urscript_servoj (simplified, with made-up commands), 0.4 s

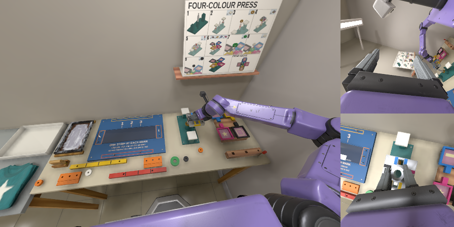R joints 104 66 66 118 55 61 21, 539 -226 1015, 48 19 -86, 37 -93 0, 33. L joints 152 126 84 138 16 -74 80, 216 253 1434, 14 -97 20, 0 -20 -98, 94. Torso joints 826. Base. Head -8 49. Camera 128 -11 1539, 65 -10 -75, -15 -99 0
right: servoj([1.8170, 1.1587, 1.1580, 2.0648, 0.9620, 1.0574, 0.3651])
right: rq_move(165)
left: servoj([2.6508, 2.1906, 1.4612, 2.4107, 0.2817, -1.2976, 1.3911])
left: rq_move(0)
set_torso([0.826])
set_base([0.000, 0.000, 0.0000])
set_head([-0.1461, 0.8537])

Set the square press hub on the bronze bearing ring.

right: servoj([1.7766, 1.0094, 1.1967, 1.9176, 0.9895, 1.0394, 0.3926])
right: rq_move(255)
left: servoj([2.6514, 2.1937, 1.4621, 2.4124, 0.2837, -1.3001, 1.3921])
set_base([0.000, 0.000, -0.0001])
